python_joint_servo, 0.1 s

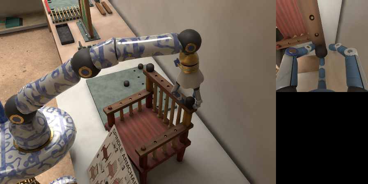R joints 20 47 0 36 0 88 9, 650 -215 396, 14 -5 -99, 86 -49 15, 45, tips 0 -31 146, 26 15 146, -26 15 147. Torso joints 590. Base. Camera 228 -773 1064, 26 68 -68, 93 -37 -1
arm.servo_j([0.347, 0.828, -0.009, 0.626, 0.008, 1.533, 0.159])
arm.gripper.move(0.045)
arm.move_thumb(0.000, -0.031, 0.146)
arm.move_index(0.026, 0.015, 0.146)
arm.move_middle(-0.026, 0.015, 0.147)
torso.move(0.590)
base.move(0.000, 0.000, 0.000)

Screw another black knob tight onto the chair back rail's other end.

arm.servo_j([0.367, 0.824, 0.052, 0.636, -0.042, 1.526, -0.258])
arm.move_thumb(0.000, -0.030, 0.147)
arm.move_middle(-0.027, 0.015, 0.147)
